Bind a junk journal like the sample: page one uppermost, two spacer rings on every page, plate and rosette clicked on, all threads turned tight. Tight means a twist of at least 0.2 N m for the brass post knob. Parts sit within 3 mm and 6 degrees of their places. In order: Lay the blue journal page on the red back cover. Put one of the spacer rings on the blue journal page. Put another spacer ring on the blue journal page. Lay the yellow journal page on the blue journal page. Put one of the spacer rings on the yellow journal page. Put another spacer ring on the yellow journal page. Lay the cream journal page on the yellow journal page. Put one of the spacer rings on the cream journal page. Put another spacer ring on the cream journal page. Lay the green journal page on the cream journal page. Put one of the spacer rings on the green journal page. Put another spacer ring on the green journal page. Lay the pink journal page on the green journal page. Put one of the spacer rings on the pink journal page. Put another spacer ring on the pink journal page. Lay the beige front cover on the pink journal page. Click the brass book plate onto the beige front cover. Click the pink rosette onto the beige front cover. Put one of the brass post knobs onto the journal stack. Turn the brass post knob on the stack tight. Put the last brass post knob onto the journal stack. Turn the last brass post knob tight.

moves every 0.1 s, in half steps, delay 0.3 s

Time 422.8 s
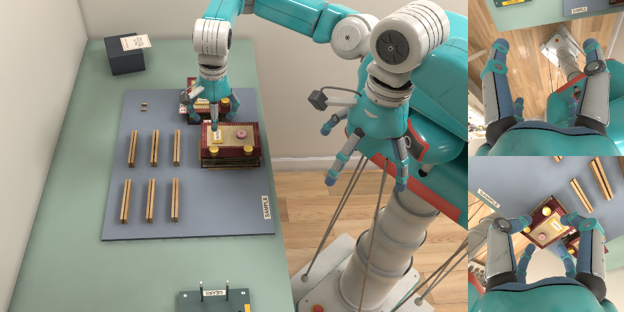C549 R493673434500600500491500600061t500463624i537500623m500537623r463500623e510631503 L552621359500600500435500576126t500573623i573500623m500427623r427500623e603588311

done
